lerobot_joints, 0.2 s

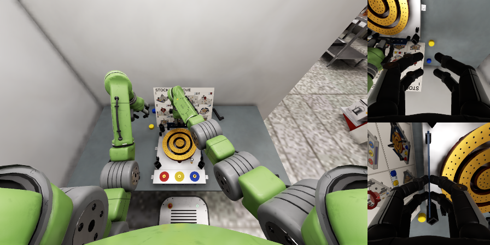R joints -24 44 20 22 144 107 -10, 611 31 122, -3 -4 -100, -100 -1 3, 0, tips 19 -5 145, 18 7 146, -18 7 145, -18 -5 145. L joints 4 -18 84 63 61 -149 -29, 528 227 324, 28 1 -96, -7 100 -1, 20, tips 19 18 146, 18 -18 147, -18 -18 147, -18 18 147. Torso joints 830. Base. Head 0 55. Camera 107 1 845, 57 0 -82, 0 -100 0
{"right_j1.pos": -24.1, "right_j2.pos": 43.8, "right_j3.pos": 19.9, "right_j4.pos": 22.4, "right_j5.pos": 144.2, "right_j6.pos": 107.0, "right_j7.pos": -10.4, "right_grip.pos": 0, "right_thumb_x.pos": 18.8, "right_thumb_y.pos": -4.7, "right_thumb_z.pos": 145.4, "right_index_x.pos": 18.4, "right_index_y.pos": 7.1, "right_index_z.pos": 145.9, "right_middle_x.pos": -18.4, "right_middle_y.pos": 6.9, "right_middle_z.pos": 145.3, "right_ring_x.pos": -18.4, "right_ring_y.pos": -5.1, "right_ring_z.pos": 145.5, "left_j1.pos": 3.8, "left_j2.pos": -17.9, "left_j3.pos": 84.3, "left_j4.pos": 63.0, "left_j5.pos": 61.2, "left_j6.pos": -149.0, "left_j7.pos": -28.5, "left_grip.pos": 16, "left_thumb_x.pos": 18.7, "left_thumb_y.pos": 18.0, "left_thumb_z.pos": 146.4, "left_index_x.pos": 18.4, "left_index_y.pos": -18.1, "left_index_z.pos": 146.6, "left_middle_x.pos": -18.4, "left_middle_y.pos": -18.2, "left_middle_z.pos": 146.7, "left_ring_x.pos": -18.4, "left_ring_y.pos": 17.9, "left_ring_z.pos": 146.7, "t1.pos": 829.7, "forward.pos": 0.0, "left.pos": 0.0, "turn_left.pos": 0.0, "pan.pos": 0.1, "tilt.pos": 55.0}

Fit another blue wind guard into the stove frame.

{"right_j1.pos": -23.6, "right_j2.pos": 42.0, "right_j3.pos": 21.2, "right_j4.pos": 23.6, "right_j5.pos": 145.2, "right_j6.pos": 107.0, "right_j7.pos": -10.9, "right_grip.pos": 0, "right_thumb_x.pos": 18.7, "right_thumb_y.pos": 25.3, "right_thumb_z.pos": 124.3, "right_index_x.pos": 18.4, "right_index_y.pos": -36.7, "right_index_z.pos": 109.8, "right_middle_x.pos": -18.4, "right_middle_y.pos": -35.2, "right_middle_z.pos": 111.3, "right_ring_x.pos": -18.4, "right_ring_y.pos": 36.7, "right_ring_z.pos": 110.7, "left_j1.pos": 3.9, "left_j2.pos": -17.9, "left_j3.pos": 84.2, "left_j4.pos": 63.0, "left_j5.pos": 61.2, "left_j6.pos": -149.0, "left_j7.pos": -28.6, "left_grip.pos": 16, "left_thumb_x.pos": 18.7, "left_thumb_y.pos": 18.2, "left_thumb_z.pos": 146.5, "left_index_x.pos": 18.4, "left_index_y.pos": -18.4, "left_index_z.pos": 146.7, "left_middle_x.pos": -18.4, "left_middle_y.pos": -18.5, "left_middle_z.pos": 146.8, "left_ring_x.pos": -18.4, "left_ring_y.pos": 18.6, "left_ring_z.pos": 146.5, "t1.pos": 829.7, "forward.pos": 0.0, "left.pos": 0.0, "turn_left.pos": 0.0, "pan.pos": 0.1, "tilt.pos": 55.0}
